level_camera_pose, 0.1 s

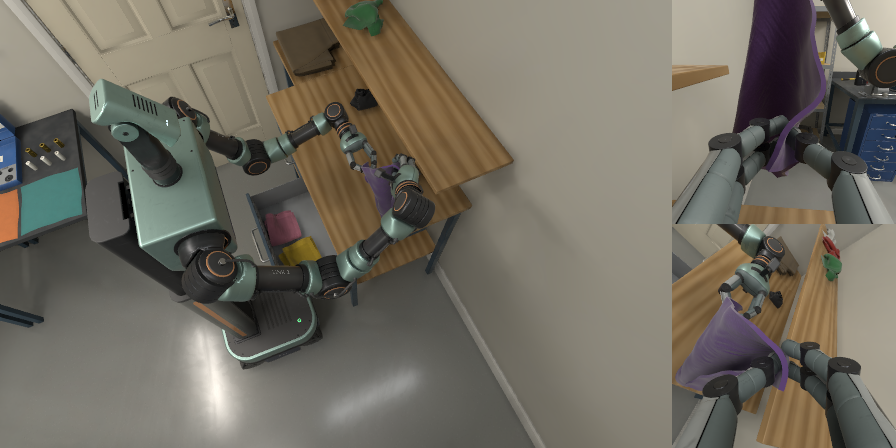R 113 873 601, -4 52 85, 44 -76 48, 0, tips 0 -7 146, 12 6 148, -12 5 147. L 42 1028 693, 44 8 -89, -90 5 -44, 0, tips 0 8 146, 12 -4 147, -12 -4 148. Base. Camera 2148, -6 90 44, 100 6 0
R528718400496552585544424548000t500500500i500500500m500500500 L511757423544508411410505456000t500500500i500500500m500500500 B500500500

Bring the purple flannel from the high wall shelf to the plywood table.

R529722398497554584556431547000t500525485i500479489m500481490 L511757426545519413411506455000t500475486i500518490m500521489
